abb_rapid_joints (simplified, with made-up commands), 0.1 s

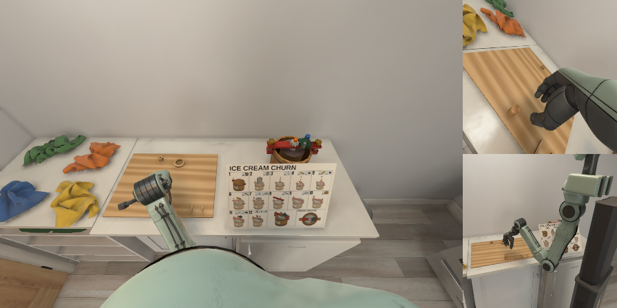R joints -10 8 129 -10 -101 11, 553 69 122, 0 -1 -100, 100 -10 0, 37, tips 19 28 148, 31 85 150, 8 84 150, -13 48 79. Torso joints 723. Base. Head -25 49. Camera 101 -34 791, 60 -28 -75, -43 -90 0
MoveAbsJ [-10.3,7.6,129.2,-10.0,-100.5,10.7], v10, fine, tool0;
g_MoveTo 37.4;
Set_thumb [19.0,28.1,148.3];
Set_index [31.0,84.7,149.8];
Set_middle [8.1,84.4,149.6];
Set_ring [-13.3,48.4,79.4];
Set_torso [722.8];
Set_base [0.0,0.0,0.0];
Set_head [-25.4,48.6];

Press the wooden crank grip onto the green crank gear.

MoveAbsJ [-15.4,5.9,127.5,-12.5,-97.9,15.1], v300, fine, tool0;
g_MoveTo 37.6;
Set_thumb [19.2,27.7,148.1];
Set_index [31.0,84.8,149.8];
Set_middle [8.1,84.5,149.6];
Set_ring [-13.3,48.4,79.5];
Set_head [-25.3,48.6];
